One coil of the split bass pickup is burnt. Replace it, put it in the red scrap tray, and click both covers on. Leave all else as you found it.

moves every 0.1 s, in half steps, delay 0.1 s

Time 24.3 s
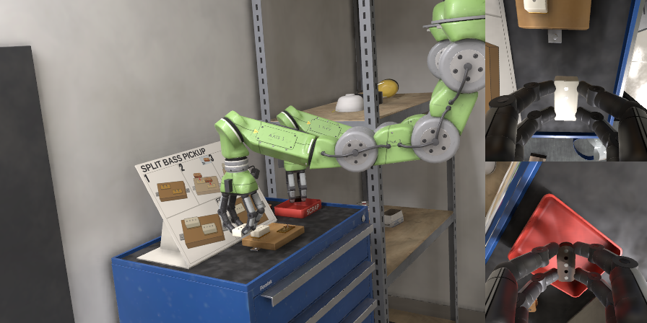C511 R534617695501600500504500400014t519485646i518515646m482516646r482484646e604570667 L490606596500600500581500441022t518519645i518481645m482481645r482519645e562557573

R504534502
R504528502
R502520502t500507497i500488495m500489496r500512495
R502510500t500502499i500496499m500496499r500504499
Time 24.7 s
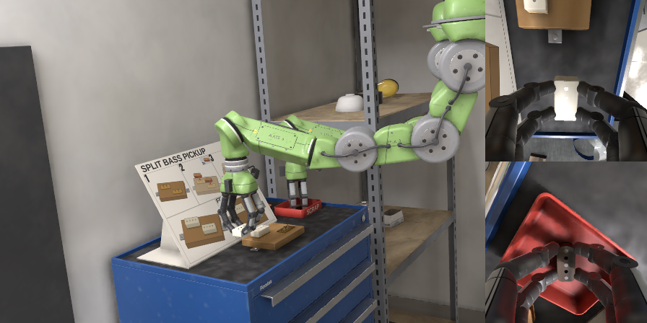C511 R534623696500600500503500400014t519485646i518515646m482516646r482484646e605573667 L490606597500600500581500441022t518519645i518481645m482481645r482519645e562557573

Rt500499500i500501500m500501500r500499500
R504500498t500499500r500499500
Rt500499500i500502500m500502500r500499500
Rt500498500i500502500m500502500r500498500
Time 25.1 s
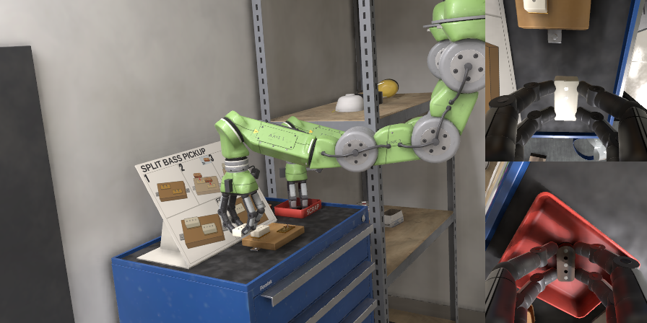C511 R534624696500600500503500400018t519483646i518517646m482517646r482482646e605574667 L490606596500600500581500441022t518519645i518481645m482481645r482519645e562557573

Rt500494500i500507500m500506500r500494500
Rt500493500i500508500m500507500r500493500
Ri500508500m500508500r500492500
Rt500496500i500507500m500507500
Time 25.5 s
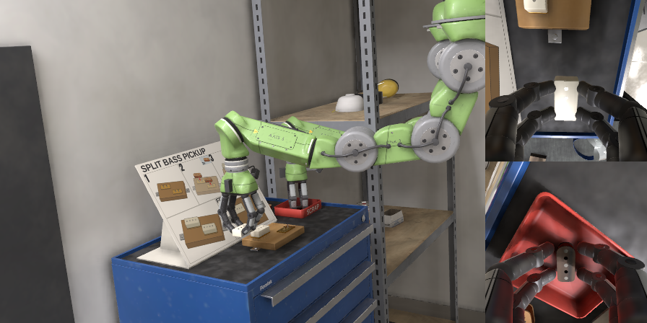C511 R534624696500600500503500400029t519478646i518522646m482522646r482478646e605574667 L490606597500600500581500441022t518519645i518481645m482481645r482519645e562557573

Rt500499501i500505501r500496501
Ri500502501m500501501r500499501
Rt500504499i500495499m500494499r500505499
Rt500509497i500485496m500485496r500514496
Rt500513496i500480494m500480494r500520494
